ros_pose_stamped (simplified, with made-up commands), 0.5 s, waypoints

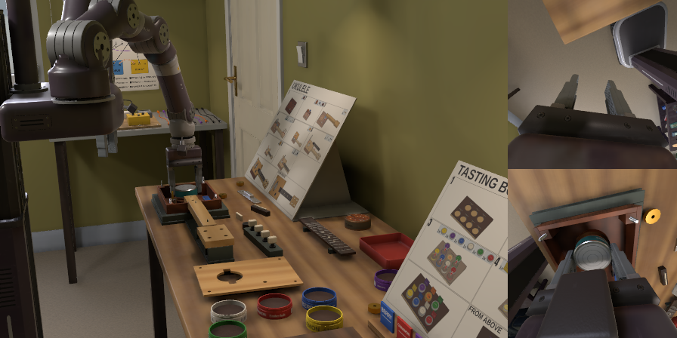R 327 194 51, 0 -1 -100, 100 -1 0, 65. L 128 409 137, 0 0 -100, -54 -84 0, 50. Base. Camera 40 -1588 549, 26 94 -24, 96 -27 -3
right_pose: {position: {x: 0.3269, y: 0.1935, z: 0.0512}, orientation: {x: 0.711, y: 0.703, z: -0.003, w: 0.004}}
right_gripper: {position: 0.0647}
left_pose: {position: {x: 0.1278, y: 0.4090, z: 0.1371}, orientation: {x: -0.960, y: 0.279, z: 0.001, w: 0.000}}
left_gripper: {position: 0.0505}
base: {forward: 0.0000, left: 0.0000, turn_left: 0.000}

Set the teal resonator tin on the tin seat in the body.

right_pose: {position: {x: 0.3267, y: 0.1937, z: 0.0435}, orientation: {x: 0.708, y: 0.706, z: 0.000, w: -0.003}}
right_gripper: {position: 0.0548}
left_pose: {position: {x: 0.1278, y: 0.4086, z: 0.1377}, orientation: {x: -0.960, y: 0.279, z: 0.001, w: 0.000}}
base: {forward: -0.0001, left: 0.0005, turn_left: 0.000}
